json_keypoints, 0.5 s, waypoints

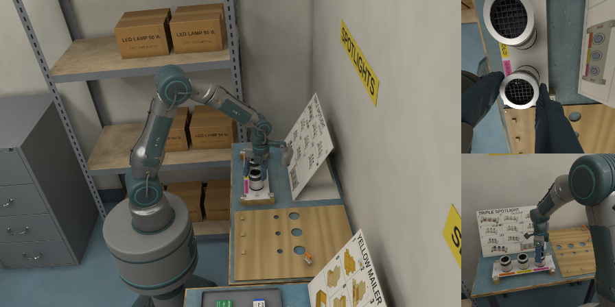R 479 126 92, -1 -1 -100, 91 -41 -1, 60. Base. Camera 389 -1159 1183, -2 80 -60, 99 -5 -10
{"arm": {"points": [479.8, 126.6, 211.8, 442.4, 142.3, 92.1, 515.1, 109.5, 91.6]}, "base": [0.0, 0.0, 0.000]}

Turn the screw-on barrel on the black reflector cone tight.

{"arm": {"points": [480.7, 127.7, 212.5, 435.9, 145.3, 92.8, 523.2, 108.5, 92.2]}}
